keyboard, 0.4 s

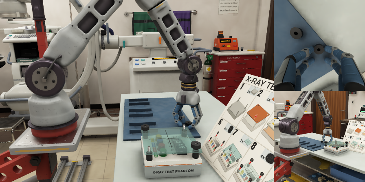R 201 380 861, 0 100 1, 80 0 -60, 27, tips 18 -22 146, 18 22 147, -18 22 146, -18 -22 147. Base. Camera 405, -1 26 97, 100 3 0

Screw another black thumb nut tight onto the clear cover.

> x21 thumb 0 6 -2 index 0 -10 -4 middle 0 -9 -4 ring 0 10 -4
